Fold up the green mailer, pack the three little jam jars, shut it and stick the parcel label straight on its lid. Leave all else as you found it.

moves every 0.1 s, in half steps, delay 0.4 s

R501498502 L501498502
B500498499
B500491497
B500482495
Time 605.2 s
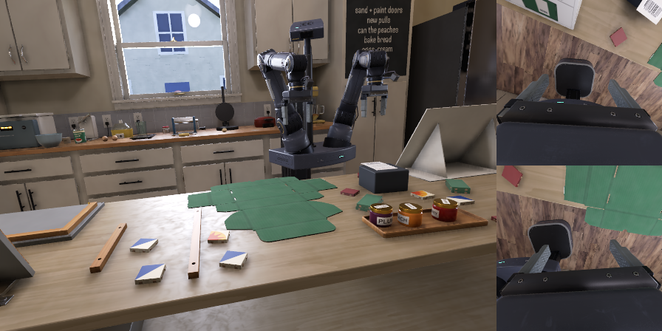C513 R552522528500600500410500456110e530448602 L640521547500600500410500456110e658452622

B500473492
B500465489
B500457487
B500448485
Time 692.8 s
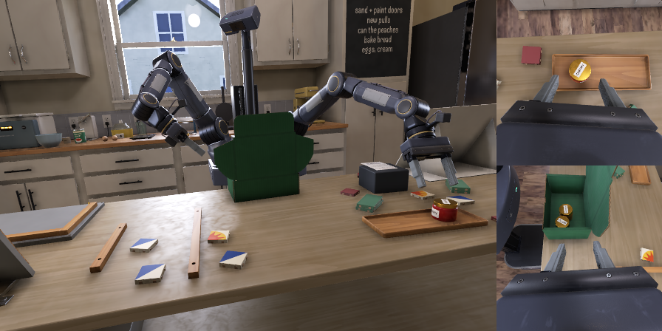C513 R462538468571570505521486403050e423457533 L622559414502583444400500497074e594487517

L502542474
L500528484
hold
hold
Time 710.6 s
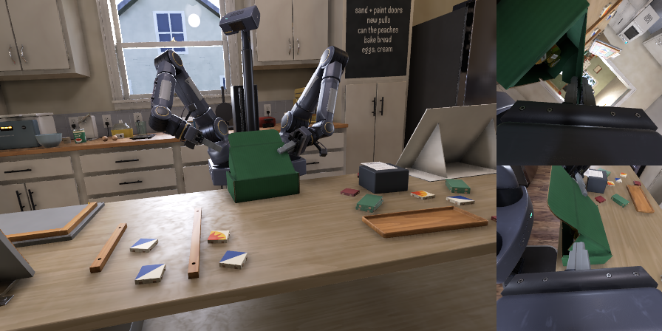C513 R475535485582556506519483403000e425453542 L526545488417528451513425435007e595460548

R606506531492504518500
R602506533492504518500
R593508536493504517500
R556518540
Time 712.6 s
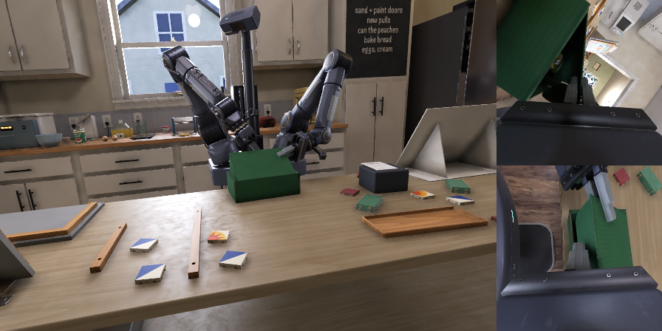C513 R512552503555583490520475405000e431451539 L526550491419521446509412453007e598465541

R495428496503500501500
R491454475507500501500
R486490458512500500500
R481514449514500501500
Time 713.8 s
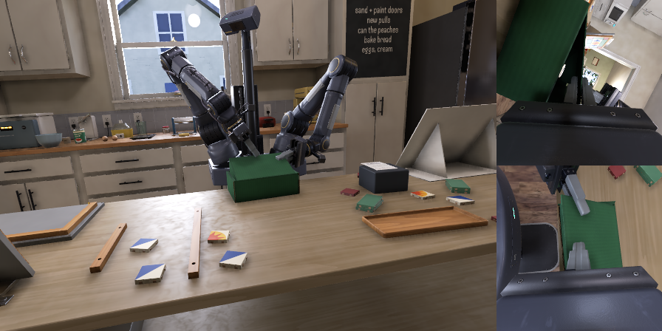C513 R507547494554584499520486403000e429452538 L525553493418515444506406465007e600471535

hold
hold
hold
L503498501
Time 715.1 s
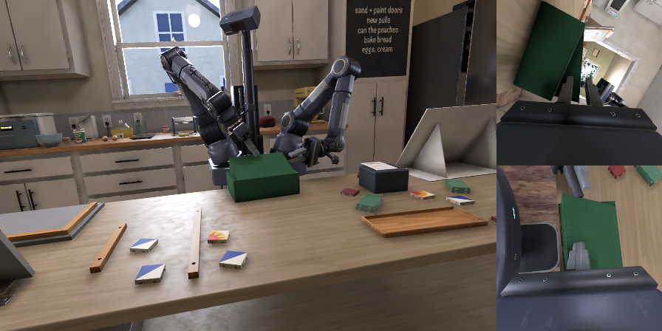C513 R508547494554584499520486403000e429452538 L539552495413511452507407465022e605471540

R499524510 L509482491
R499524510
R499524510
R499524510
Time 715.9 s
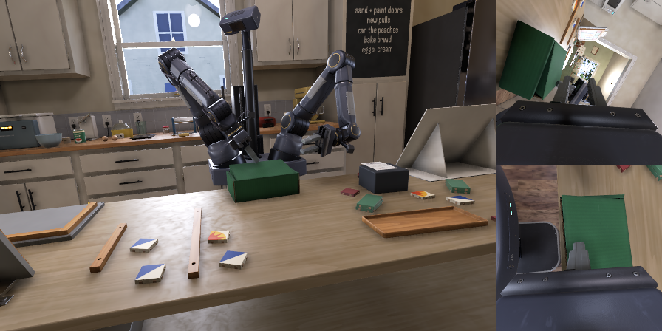C513 R507554496554584499520486403000e428454534 L548540487412510454507407465032e603464549

R499506503
hold
hold
hold
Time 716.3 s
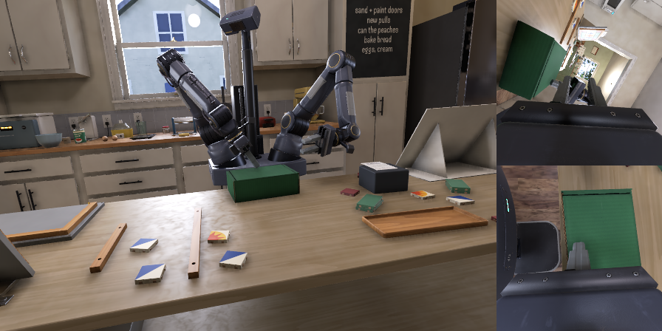C513 R507559497554584499520486403000e428456530 L548540487412510454507407465032e603464549

R498486501 L533460485510486485500
R497470499500500500510 L565422469520472471500
R489444497500500500506 L583398464526464463500
R475430488500500500511 L576410468523466467500
R445440471 L551440477514476479500
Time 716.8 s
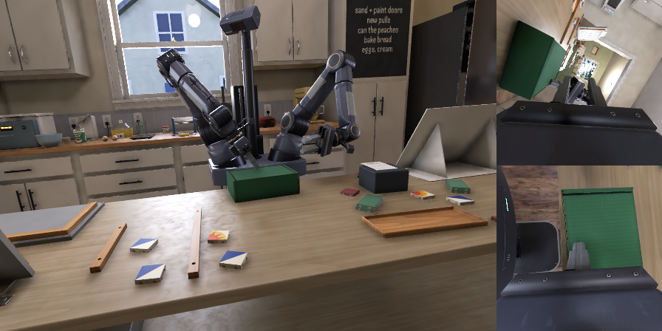C513 R507559497554584499520486403000e428456529 L549540487412511453507407464032e603464549

R416460455500500500511 L520476491
R399476444 L502498499
R393480442500500500510
R391480441
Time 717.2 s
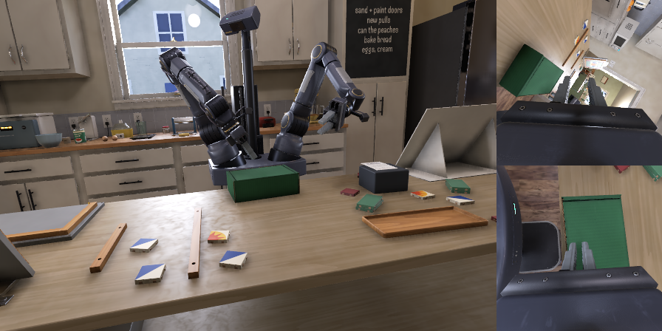C513 R503548495554584499520486403006e428453539 L564522480431539439495413450032e592450573

R394480444500500500509
R394482444
R394482444500500500510
R394482444
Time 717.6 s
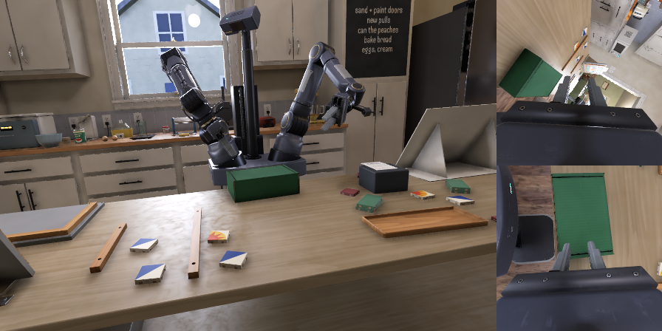C513 R483543484554584499520486403031e427451546 L565521479433540438495414449032e590450576

R401482447
R436488466
R476496490
hold
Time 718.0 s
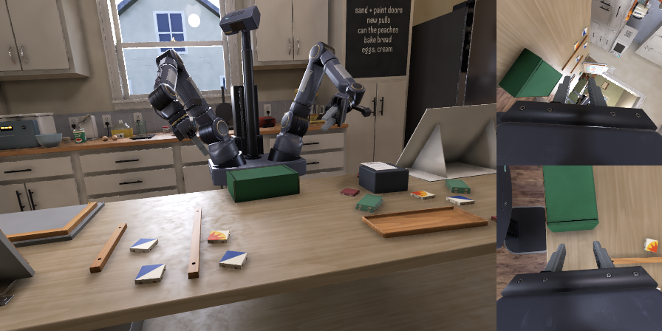C513 R461539472554584499520486403050e423453543 L565521479433540438495414449032e590450576

hold
hold
hold
R503498501
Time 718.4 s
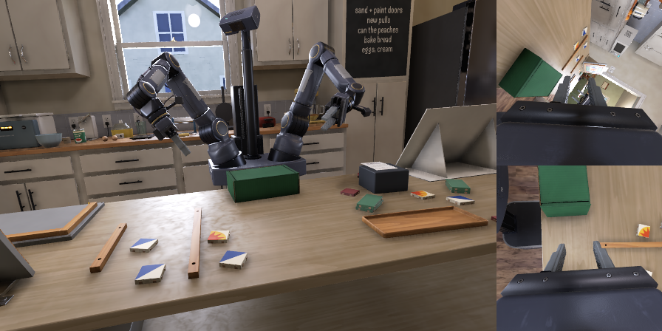C513 R449537466554584499520486403050e420457539 L565521479433540438495414449032e590450576

hold
hold
R501500502
hold
hold
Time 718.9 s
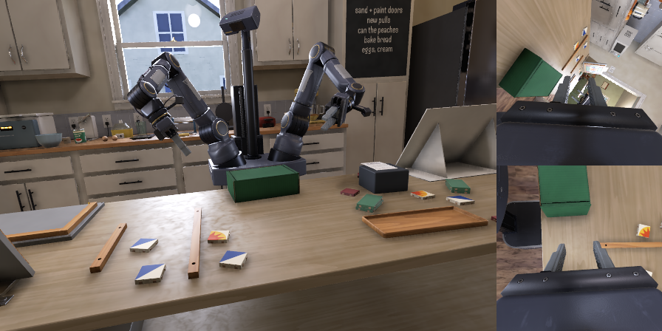C513 R450537466554584499520486403050e420457539 L565521479433540438495414449032e590450576

B497501500
B487504501
B473508501
L502496508500500500500 B459513502
B449517502
B442519503
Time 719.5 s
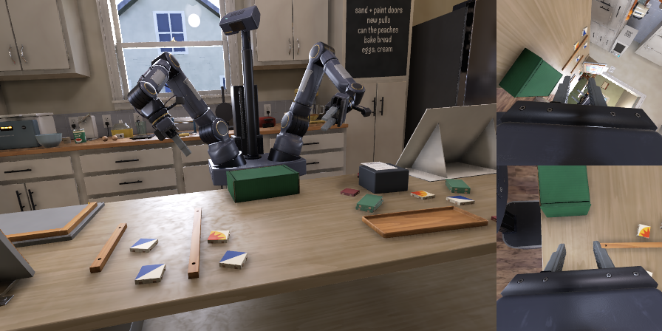C513 R450537466554584499520486403050e420457539 L565521479433540438495414449032e590450577

B439520503
B440519503
B446517503
B454514502
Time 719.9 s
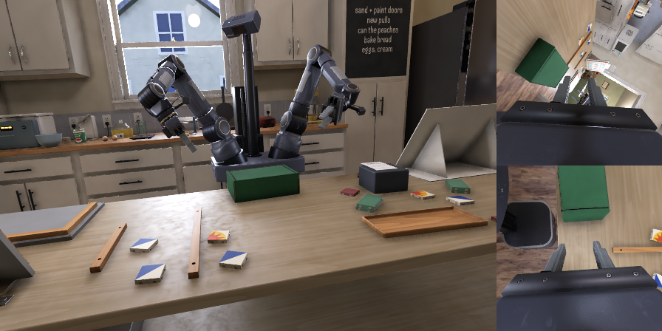C513 R452537485554584500520486403050e422456554 L568520498433541438495414449032e592449593

B466511502
B479507501
hold
hold
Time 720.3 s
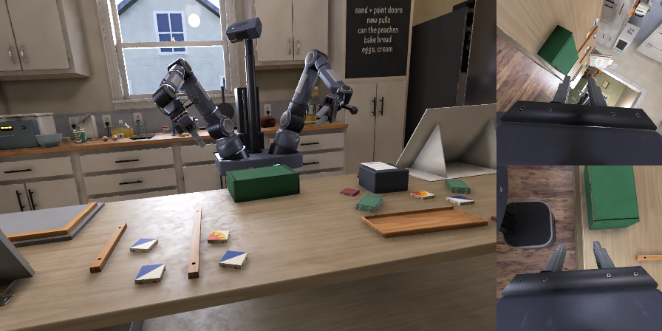C513 R456537509554584500521486403050e425457578 L571520524434541437496414449032e594450618

hold
hold
hold
hold
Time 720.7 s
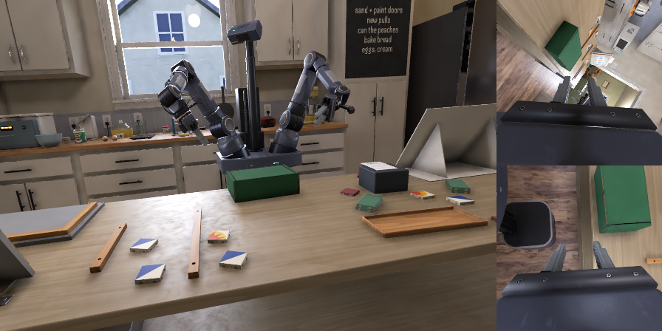C513 R457537517554584500521486403050e426457589 L572520532434540437496414449032e595450629

L501504502502500499500
L504516500505498497500
L510536497510496493500
L515558494516492487500e516510480
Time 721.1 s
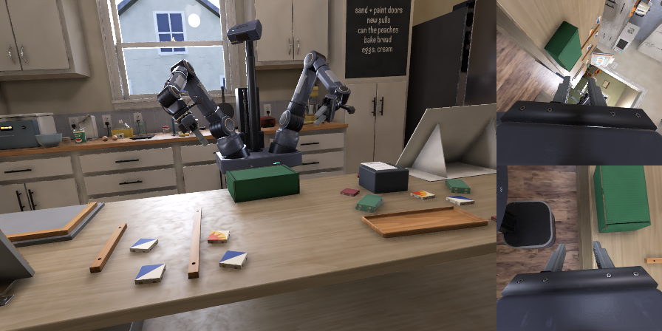C513 R457537516554584500521486403050e426457588 L572521531434541437496414449032e595450629

L522578490520488482500e526514477
L531590490521486480500e533520473
L538596491519484476500e539524467
L548596488516482475500e547530470
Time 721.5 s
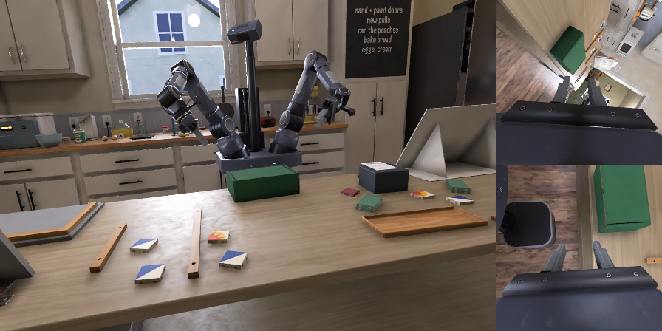C513 R457537516554584500521486403050e426457588 L573526531437546438494417445032e596450627

L552584483512478475500e555536475
L556570477504476477500e558544482
L559554470495474478500e562548489
L562534464487472480500e563552498
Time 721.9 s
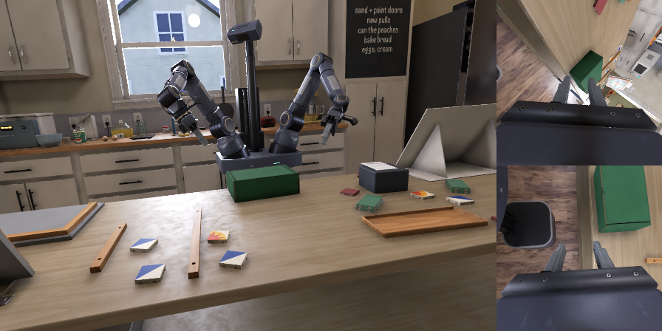C513 R457537516554584500521486403050e426457588 L580545528451563440488427433032e602454622

L565508460480470484500
L567486459473468488500
L567472464470468491500e555552522
L565460469469470494500e547548524
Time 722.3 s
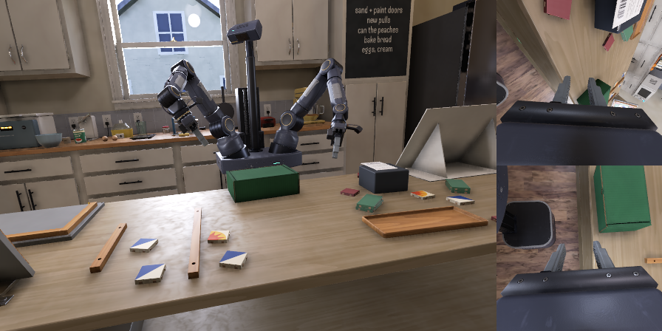C513 R457537516554584500521486403050e426457588 L590558523470570435488430430032e614462618

L557454476469474497500e537540526
L549458485474478498500e529536523
L536466492481484499500
L520478496488490500500
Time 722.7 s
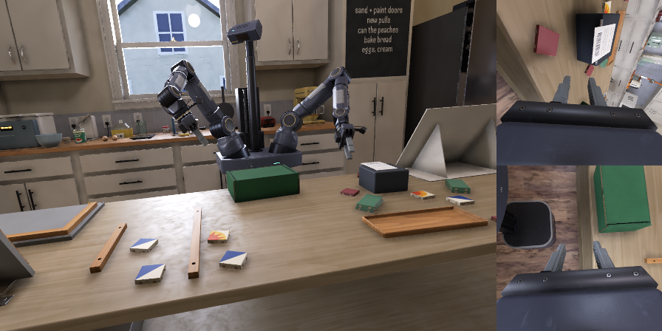C513 R457537516554584500521486403050e426457588 L605556514494557418497418443032e626473620

L509490500495496498500
hold
hold
hold
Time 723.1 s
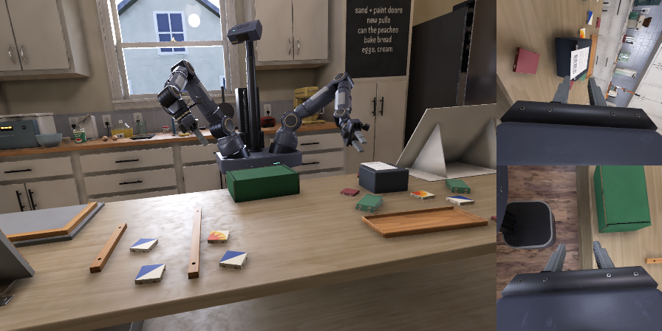C513 R457537516554584500521486403050e426457588 L614548510506544410503410456032e632480625

hold
hold
L496498502
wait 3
L500524488
L501548477
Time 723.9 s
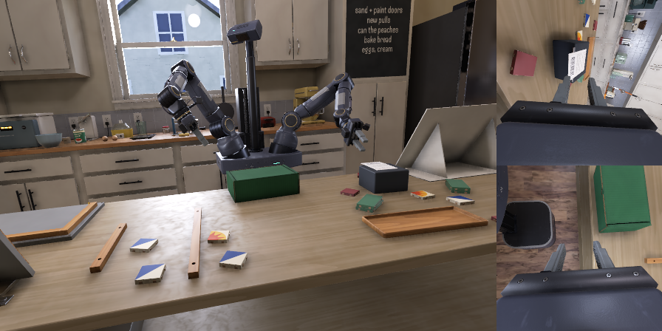C513 R457537516554584500521486403050e426457588 L615547510507543410503409458032e633481626

L503562469498500501500
L503554471
L503534471
L503508469
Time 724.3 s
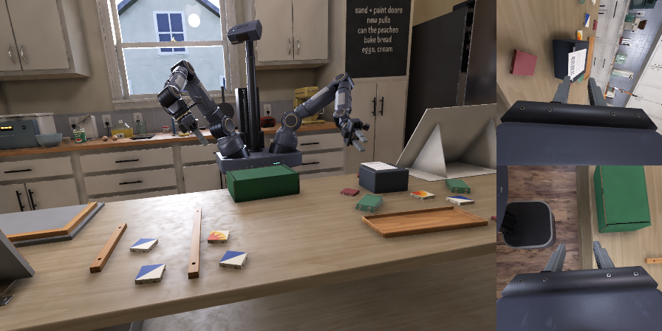C513 R457537517554584500521486403050e426457588 L614549510507542410503409458032e633482624

L502496467
L502496467
L502494467
L502494467
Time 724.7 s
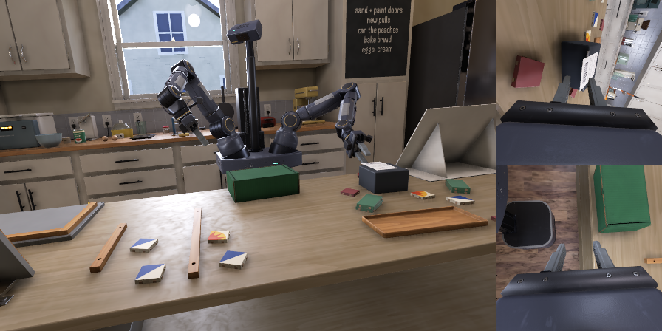C513 R457537516554584500521486403050e426457588 L615560503507542409504409458032e639494617

L502496478
hold
hold
L499496503500500500468
